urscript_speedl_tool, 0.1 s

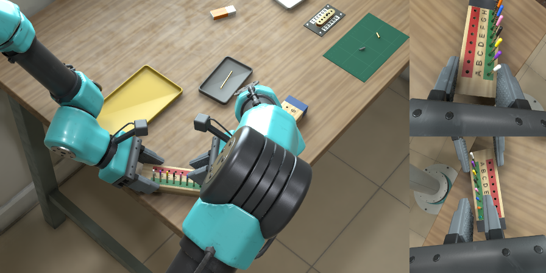R 45 1121 705, -70 71 8, 12 0 99, 17. L -48 1176 730, 82 57 -10, -12 1 -99, 50. Camera 2002, 4 82 58, 100 -5 0

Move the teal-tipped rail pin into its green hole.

speedl(in_tool([0.051, 0.016, -0.072, 0.00, 0.00, 0.00]), a=5) # right
rq_move(127) # right
speedl(in_tool([0.000, 0.000, 0.000, 0.00, 0.00, 0.00]), a=5) # left
rq_move(146) # left
